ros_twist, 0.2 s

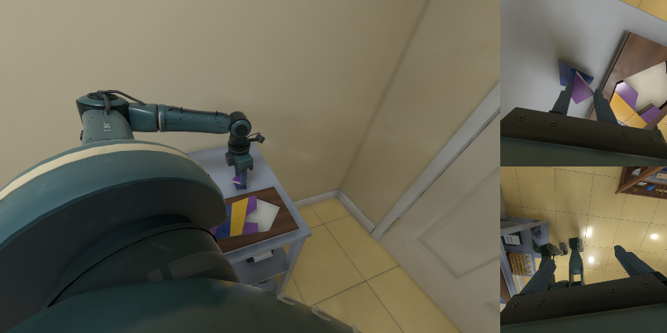R 320 -266 296, 0 0 -100, 0 -100 0, 110. L 344 452 60, 0 2 -100, -25 -97 -2, 39. Base. Head 52 40. Camera 82 67 502, 48 60 -64, 78 -62 0

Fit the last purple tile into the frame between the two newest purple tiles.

right_twist: {linear: {x: 0.000, y: 0.000, z: 0.000}, angular: {x: 0.00, y: 0.00, z: 0.00}}
right_gripper: {position: 0.110}
left_twist: {linear: {x: -0.108, y: -0.291, z: -0.003}, angular: {x: -0.03, y: -0.02, z: 0.57}}
left_gripper: {position: 0.028}
cmd_vel: {linear: {x: 0.000, y: 0.000}, angular: {z: 0.00}}
head: {pan: 0.00, tilt: 0.00}
